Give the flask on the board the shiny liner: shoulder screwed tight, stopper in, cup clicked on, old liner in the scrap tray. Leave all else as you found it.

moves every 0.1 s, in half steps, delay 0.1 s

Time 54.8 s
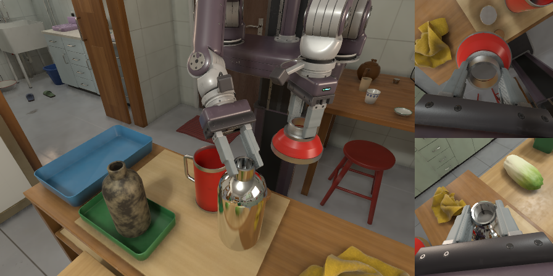C536 R518567337530560426407500463041e508484430 L553576371500600501477499597054e577464407

R484398547
R479408563
R477424577
R472452592
R468478601
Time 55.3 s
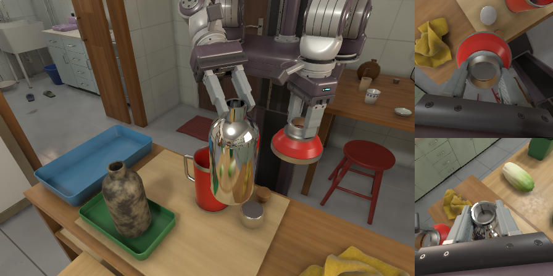C536 R512547355530559425407500463041e507466449 L553576371500600501477499597054e577464407

R467494607
R467498605
R473500594
R478502579
R486510550498500499500
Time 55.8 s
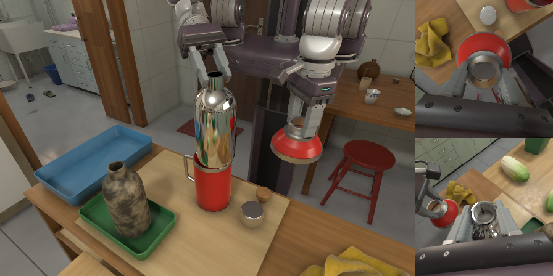C536 R504547380530559425407500463041e506460464 L553576371500600500477500597054e577464407

R494516525e487502494 Le500502500
R497512509e491504491
R501504504e495502496
hold
hold
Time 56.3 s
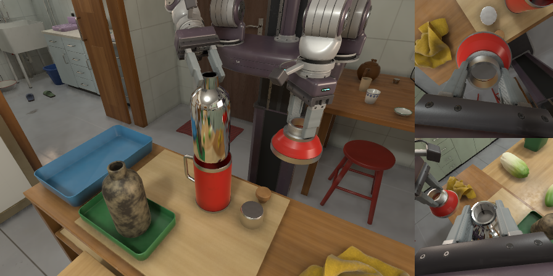C536 R503550382530559425407500463041e504461463 L553576371500600500477500597054e577465408

hold
hold
hold
R502496501
hold
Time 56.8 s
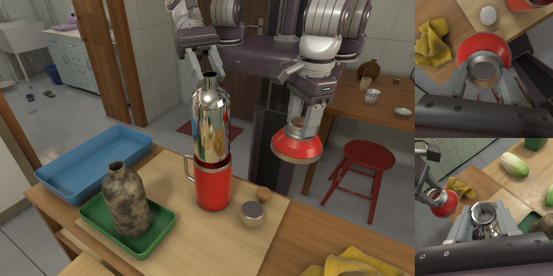C536 R503550382530559425407500463041e504461463 L553576371500600500477500597054e577465408

hold
hold
R501506504
R501516503
R501522503
R501524503
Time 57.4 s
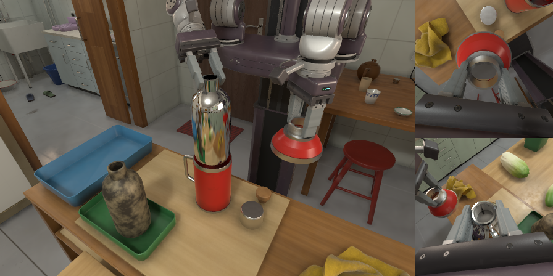C536 R503553382530559425407500463041e503462461 L553576371500600500477500597054e577465408

R501524504
R503524505
R503532505
R501544503
R501564503
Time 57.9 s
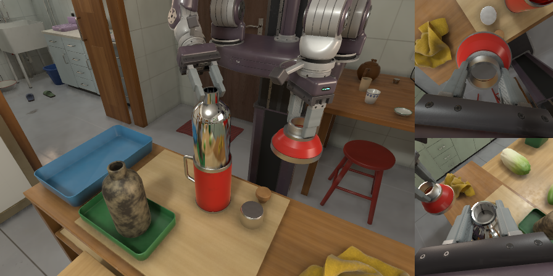C536 R503564383530558425407500463041e500468456 L553576371500600500477500597054e577465408

R499580502
R501590504
R501590504
R502584507
R502574507
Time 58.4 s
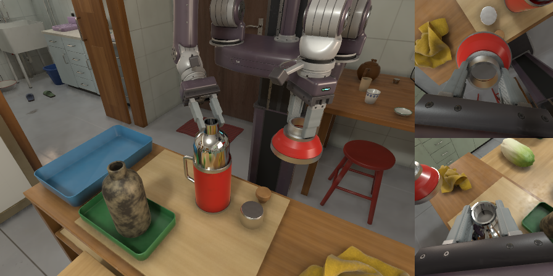C536 R503586382530558424407500463041e494486444 L553576371500600500477500597054e577465408

R502554507
R501534504
R501520503
R501514503
R501508504
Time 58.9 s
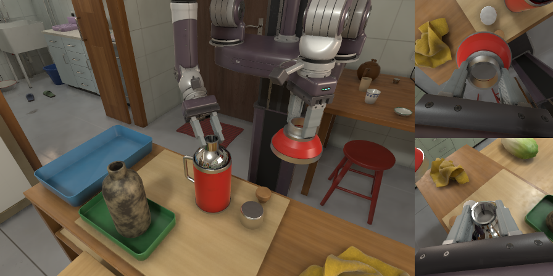C536 R503596382530559425407500463041e491494439 L553576371500600500477500597054e577465408

hold
hold
hold
R499498502500500500500
hold
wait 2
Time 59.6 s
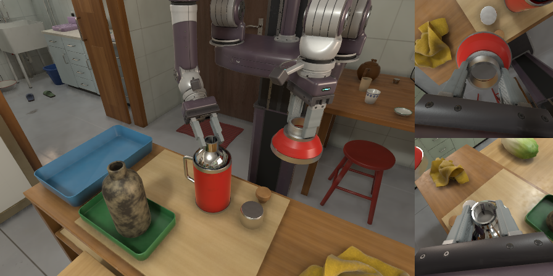C536 R503596383530558425407500462041e491495439 L553576371500600500477500597054e577465408

R501496503
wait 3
R501496503498500499521
R501498503
R501500503500500500500
R499500502
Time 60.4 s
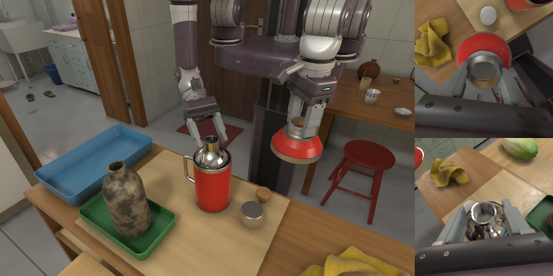C536 R503596383530558425407500462062e491495439 L553576371500600500477500597054e577465408

hold
R499494510
R495488522502500501500
R481482538502496501500
R465482556502492501480
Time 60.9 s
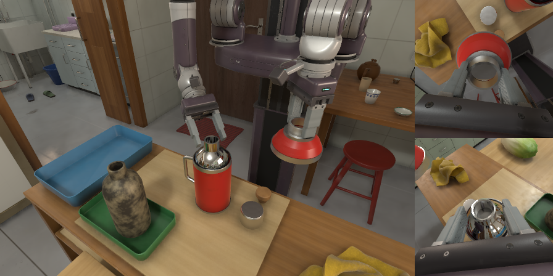C536 R501594387531559425408500462062e489492442 L553576371500600500477500597054e577465408

R445494564504488501500
R428516565508482503500
R420532562509478503500
R419540560509476505500
R430554551507478504500
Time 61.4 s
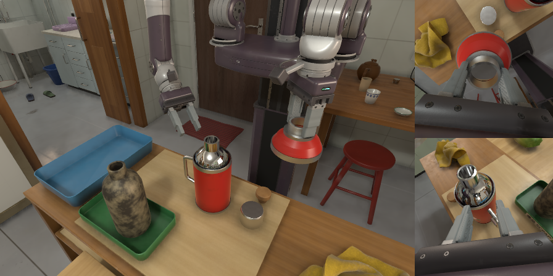C536 R483598403540564435415500447042e471494452 L553576371500600500477500597054e577465408

R445572539507482504500
R468586519505488504500
R494588500
R508572490
R509550491
